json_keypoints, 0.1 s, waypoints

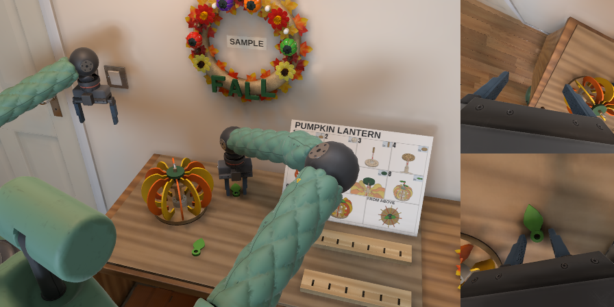R 802 134 28, 0 0 -100, 63 -78 0, 46. L 640 574 264, 0 0 -100, 42 -91 0, 110. Camera -173 -580 1022, 66 49 -57, 57 -82 -5
{"right": {"points": [803.1, 134.5, 148.5, 781.9, 159.7, 28.5, 823.0, 108.5, 28.5]}, "left": {"points": [639.7, 574.2, 384.4, 667.6, 515.1, 264.6, 612.4, 632.8, 264.2]}}

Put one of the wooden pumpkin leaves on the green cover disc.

{"right": {"points": [802.3, 134.1, 146.8, 792.8, 145.8, 26.9, 811.9, 122.6, 26.8]}, "left": {"points": [638.9, 574.6, 384.8, 666.9, 515.3, 265.1, 611.7, 633.0, 264.6]}}
